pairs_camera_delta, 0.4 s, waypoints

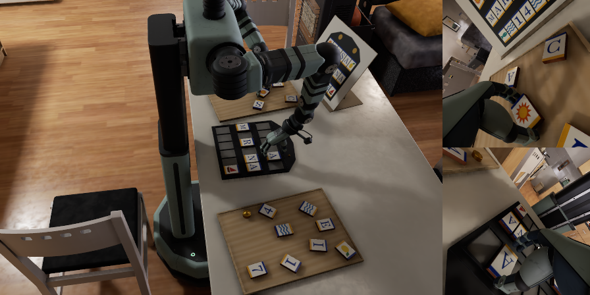R 205 20 1540, 1 68 74, -99 12 -10, 56, tips 12 4 105, 19 73 105, 5 73 105, -8 36 47. L 190 -257 1818, -2 69 73, -62 56 -55, 59, tips 13 -4 105, 20 -75 106, 5 -76 105, -8 -34 55. Base. Camera 1170, 0 -69 -73

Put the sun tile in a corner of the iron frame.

R: position x=+10 y=+23 z=-49 rotation rx=+0.0 ry=+0.0 rz=+0.0 grip=+11 thumb thumb_x=+0 thumb_y=-5 thumb_z=+0 index index_x=+0 index_y=+6 index_z=+0 middle middle_x=+0 middle_y=+6 middle_z=+0 ring ring_x=+0 ring_y=-2 ring_z=+8 | L: position x=+0 y=-1 z=+0 rotation rx=+0.0 ry=+0.6 rz=+0.5 grip=-9 thumb thumb_x=+0 thumb_y=-3 thumb_z=+0 index index_x=+0 index_y=+6 index_z=+0 middle middle_x=+0 middle_y=+6 middle_z=+0 ring ring_x=+0 ring_y=+0 ring_z=+0 | base forward=+0 left=+0 turn_left=+0.0
